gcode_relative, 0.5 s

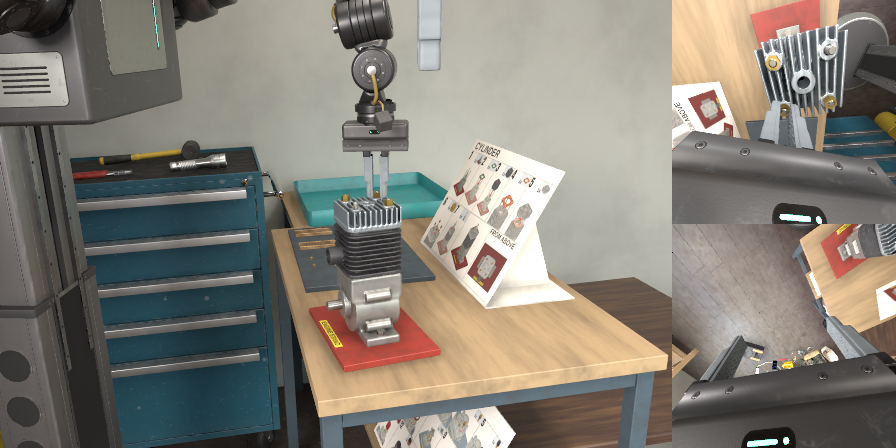R 585 -293 498, 0 0 -100, 0 100 0, 110. L 506 76 262, 0 1 -100, -100 3 0, 12. Base. Camera 567 -980 518, -12 95 -29, 99 12 -4

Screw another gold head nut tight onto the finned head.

T2 G91 G1 X0.6 Y0.1 Z0.0 A-0.1 B0.2 C-31.5 S8.2
